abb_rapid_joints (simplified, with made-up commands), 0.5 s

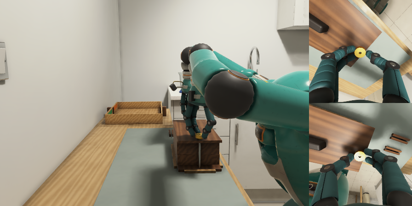R joints 147 79 -90 126 119 -88 145, 391 -168 963, 1 -1 -100, 34 -94 1, 24, tips 0 -24 146, 12 16 147, -12 19 147. L joints 123 59 -58 121 -69 103 -142, 388 87 963, 0 0 -100, -56 83 0, 24, tips 0 21 145, 12 -20 146, -12 -20 146. Torso joints 344. Base. Camera 512 904 1197, 2 -99 -17, -100 -2 -2
T_ROB_R: MoveAbsJ [146.7,79.2,-90.4,125.9,118.6,-87.6,145.4], v10, fine, tool0;
T_ROB_R: g_MoveTo 24.4;
T_ROB_R: Set_thumb [0.0,-23.9,145.6];
T_ROB_R: Set_index [11.5,16.3,146.7];
T_ROB_R: Set_middle [-11.5,19.0,146.5];
T_ROB_L: MoveAbsJ [123.2,59.1,-57.8,120.6,-68.6,102.7,-142.4], v10, fine, tool0;
T_ROB_L: g_MoveTo 24.1;
T_ROB_L: Set_thumb [0.0,21.4,145.1];
T_ROB_L: Set_index [11.5,-19.8,145.9];
T_ROB_L: Set_middle [-11.5,-19.8,145.8];
Set_torso [344.1];
Set_base [0.0,0.0,0.0];

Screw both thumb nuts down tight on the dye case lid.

T_ROB_R: MoveAbsJ [141.0,79.4,-82.8,126.0,117.7,-90.5,82.2], v80, fine, tool0;
T_ROB_R: g_MoveTo 27.7;
T_ROB_R: Set_thumb [0.0,-22.9,145.6];
T_ROB_R: Set_index [11.5,21.3,146.7];
T_ROB_R: Set_middle [-11.5,22.0,146.5];
T_ROB_L: MoveAbsJ [129.3,61.6,-65.2,120.8,-66.5,97.7,-80.3], v60, fine, tool0;
T_ROB_L: g_MoveTo 26.3;
T_ROB_L: Set_thumb [0.0,22.1,145.1];
T_ROB_L: Set_index [11.5,-20.1,145.7];
T_ROB_L: Set_middle [-11.5,-20.5,145.8];
Set_torso [343.2];
